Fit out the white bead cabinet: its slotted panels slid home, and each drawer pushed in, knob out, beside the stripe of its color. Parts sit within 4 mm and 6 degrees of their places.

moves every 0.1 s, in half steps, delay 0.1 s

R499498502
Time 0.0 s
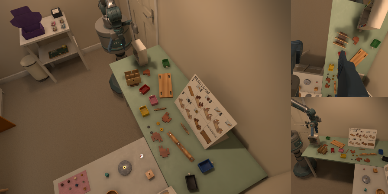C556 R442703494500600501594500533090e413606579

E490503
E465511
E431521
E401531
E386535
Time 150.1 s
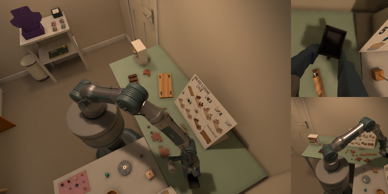C556 R535775292502594466401498489055e473647347

hold
R496496502
R494496503
hold
hold
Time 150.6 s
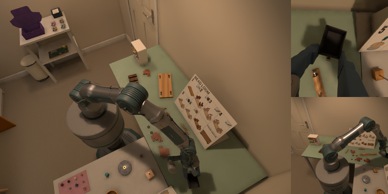C556 R534775292502594466401498489055e473646348

hold
R499496540502496502500
R502494583503492504500
R501490617503488508500
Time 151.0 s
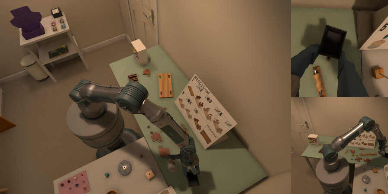C556 R535775297502594467401498487055e473646349

R495490625504488511500
R489488628506486511500
R482488627506486511500
R474488627505486514500
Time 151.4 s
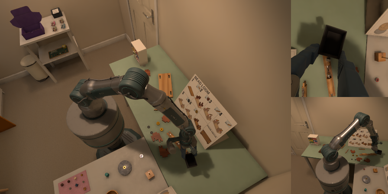C556 R534773322499595469403491478055e475640361

R468488626505486514500
R462486624504486514500
R454484622504486514500
R452484621503486514500
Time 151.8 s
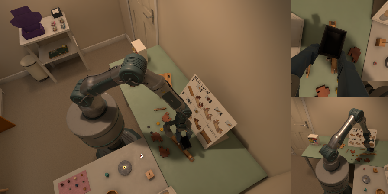C556 R528770347493595470407483468055e475633375

R455484620502484512500
R458486622501480512500
R464488623502478510500
R473490624501474507500
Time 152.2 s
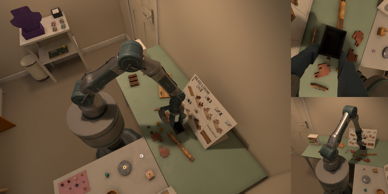C556 R520768371490594469413476457055e472628390

R482490627500472504500
R488492629501472503500
R491496628502472501500
R490496627503470500500
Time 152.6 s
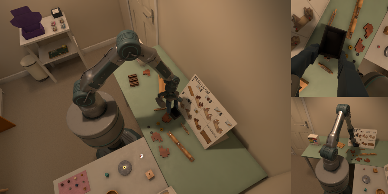C556 R517766397493594466423473441055e469626406

R487496627501468499500
R480496626501468499500
R474496626502470499500
R467496624502470499500
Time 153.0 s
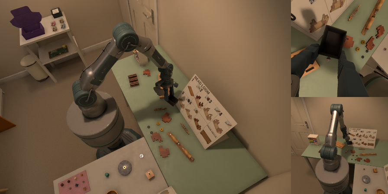C556 R514766422501594466438474426055e465626421

R463496623502470499500
R456496619502470499500
R451496618502470499500
R443496616502470499500
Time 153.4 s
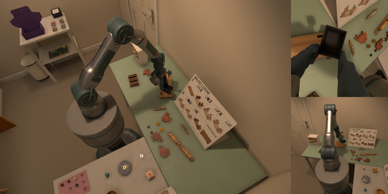C556 R507766447509594467455474415055e457626435

R437496613502470499500
R431496610502470499500
R427496605502470499500
R422496601502470500500
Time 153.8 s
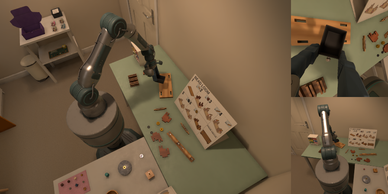C556 R494765469517594470473475407055e447626447

R416496597502470502500
R411496592502470502500
R409496587502472500500
R404498583502472500500
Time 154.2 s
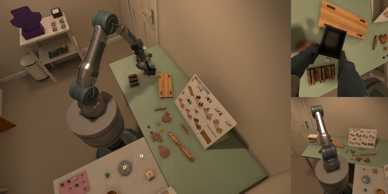C556 R480765487522594474491475404055e435626457

R400498580502470500500
R397496575502470500500
R392496571504470500500
R394496568504472501500
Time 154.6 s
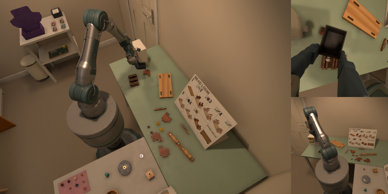C556 R457765505529594480513476404055e421626464

R399494571506472499500
R411492581511474499500
R426490589515476499500
R445486603522480500500
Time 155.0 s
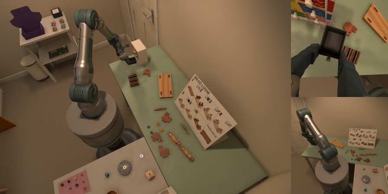C556 R440764518532594489529479407055e408627468

R463482613526484500500
R480478607527488499500
R492478589522490499500
R499482553516494499500
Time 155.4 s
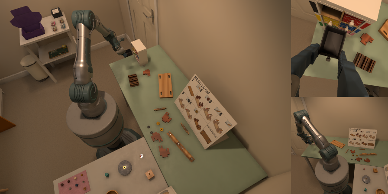C556 R431761542534594508540494409055e402629471

R502490519
hold
hold
R501496498
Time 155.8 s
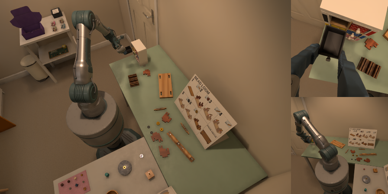C556 R430760547534593514542498409055e401630472

hold
R504496495
hold
R504496495
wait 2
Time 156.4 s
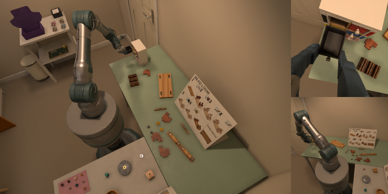C556 R431760547534593514542498409055e402630472

R515496505499500502500
R528496511498500504500
R530496512
R519498507
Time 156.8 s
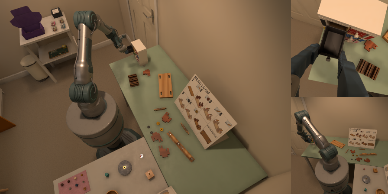C556 R435760549532594513542498409055e404631472

R513496504
R515496505
hold
R507498499
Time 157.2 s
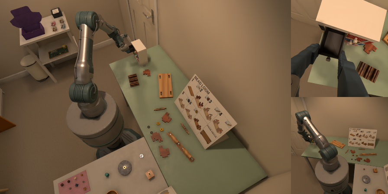C556 R438759551532594513542498409055e406632473

hold
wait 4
R497498496
hold
hold
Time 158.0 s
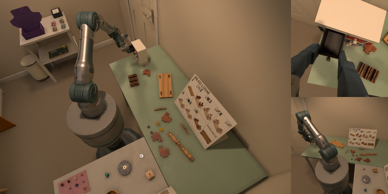C556 R438760551532594513542498409055e406632473

hold
R509496500
R518496504502500501500
R525496508
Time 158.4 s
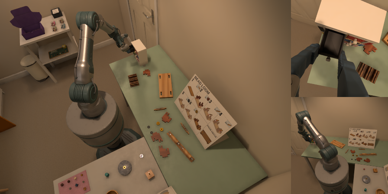C556 R439760551532594513542498409055e406633473

R528498511
R530496512
R531498510500500500527
R519496507
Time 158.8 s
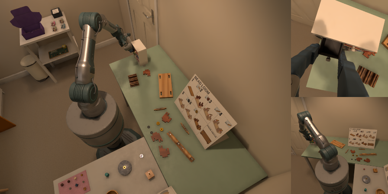C556 R444760553532594513542498409055e409635474

hold
R501496498503500499500
R498496495503500499508
R484496483
